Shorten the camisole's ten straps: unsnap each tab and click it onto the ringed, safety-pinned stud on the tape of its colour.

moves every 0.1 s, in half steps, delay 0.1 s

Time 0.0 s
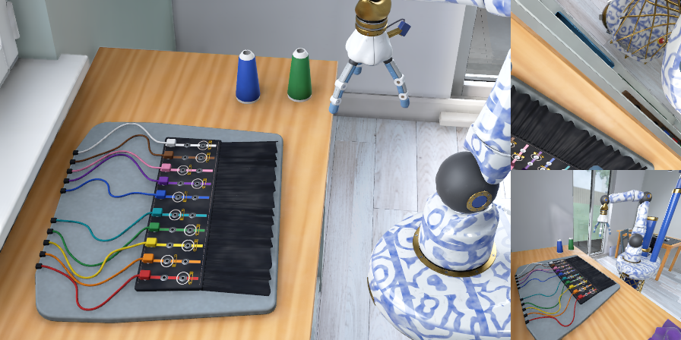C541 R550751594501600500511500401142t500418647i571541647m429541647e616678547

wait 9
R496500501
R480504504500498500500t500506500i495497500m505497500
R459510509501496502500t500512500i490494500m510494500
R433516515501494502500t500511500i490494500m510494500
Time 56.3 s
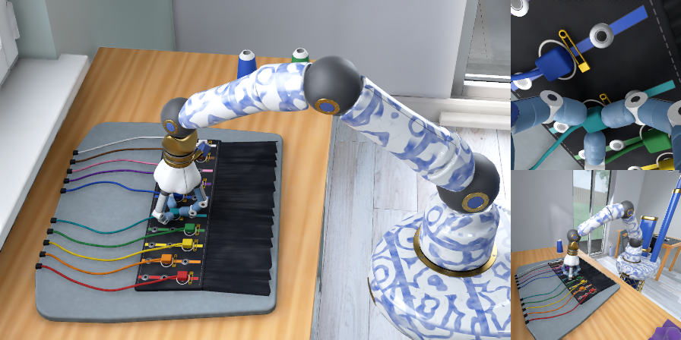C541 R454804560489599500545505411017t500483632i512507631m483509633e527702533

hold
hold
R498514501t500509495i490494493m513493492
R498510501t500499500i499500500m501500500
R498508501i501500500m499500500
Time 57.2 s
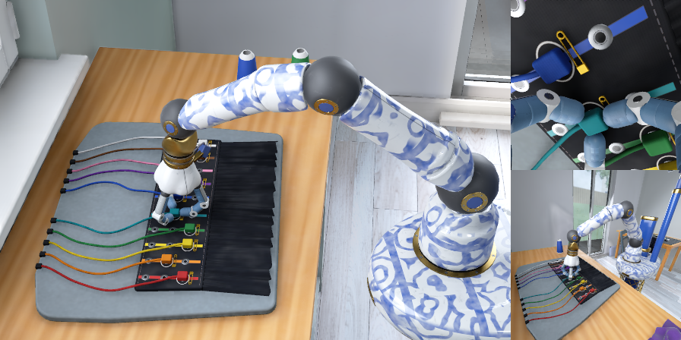C541 R454804560490599500545505411022t500480632i513508631m481510632e527702533

R500482500t500490501i512507502m492505501
R503470501m495504500
R506458500
R513442500
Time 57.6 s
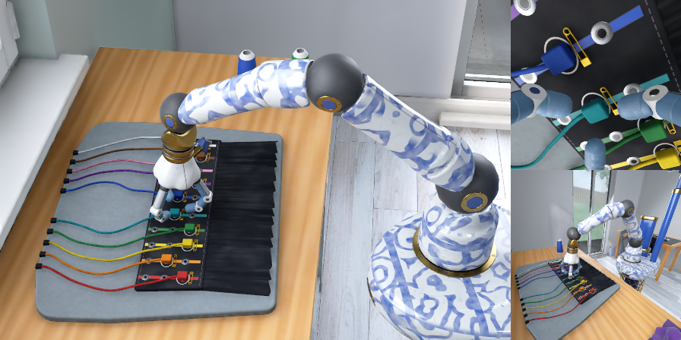C541 R454801560490599500545505411041t500471632i523514632m474514633e528701533

R522428497
R537420497e546456488
R547420498
R547432498
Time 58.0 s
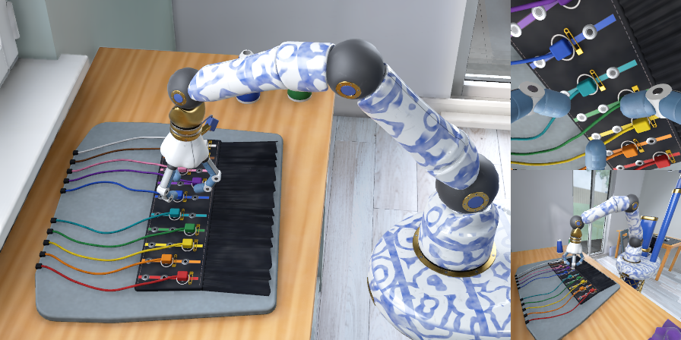C541 R458787560489599500545505411044t500470633i526515633m474515632e536693532

R544448499
R535464497
R525476499
R513488500
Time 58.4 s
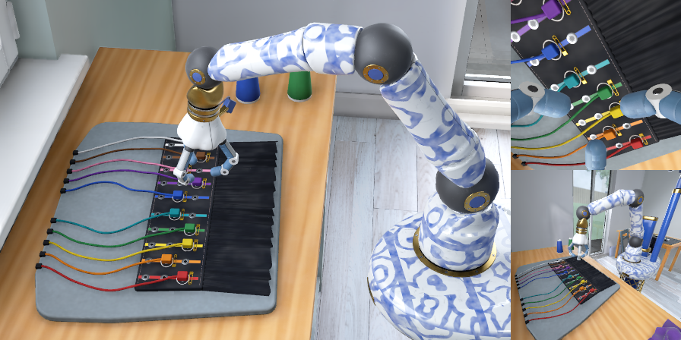C541 R468774559489599500545505411044t500470633i526515633m474515632e546686531

R504496501
hold
hold
hold
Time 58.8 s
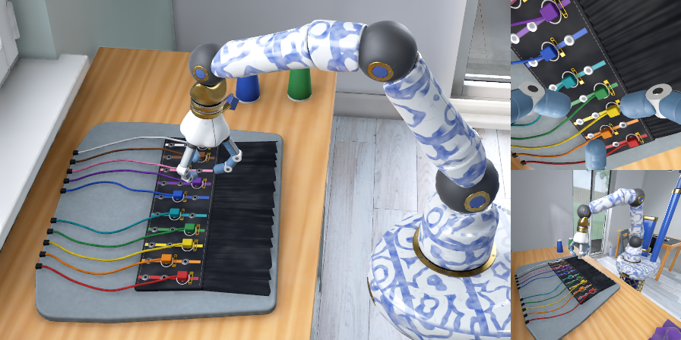C541 R469773559490599500545505411044t500470633i526515633m474515632e548685531

hold
hold
hold
hold
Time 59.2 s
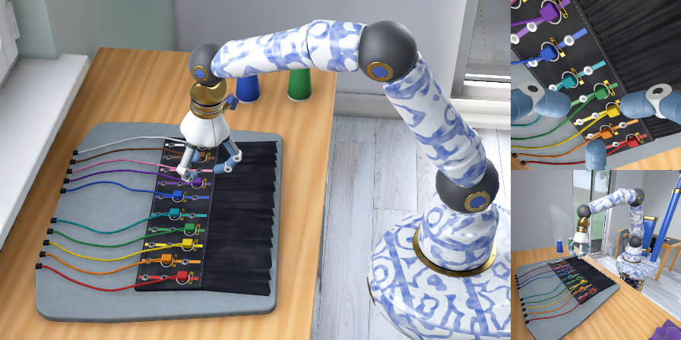C541 R469773559490599500545505411044t500470633i526515633m474515632e548685531

done
